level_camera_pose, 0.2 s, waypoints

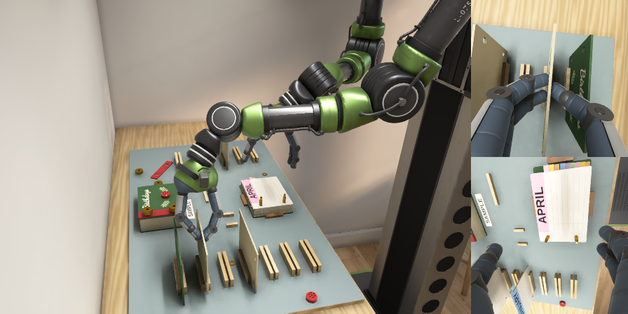R 97 508 924, -19 98 -6, 95 20 23, 119, tips 0 -69 145, 12 68 147, -12 67 147. L -63 534 651, 10 88 -46, -97 0 -22, 0, tips 0 7 145, 12 -8 147, -12 -8 146. Base. Camera 1484, 1 48 88, 100 -1 0
R524627481481598494595520523119t500500500i500500500m500500500 L484633413510588454403500478000t500500500i500500500m500500500 B500500500

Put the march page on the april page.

R523625479474596492594528521119t500500501 L484622414t500482491i500515493m500513494
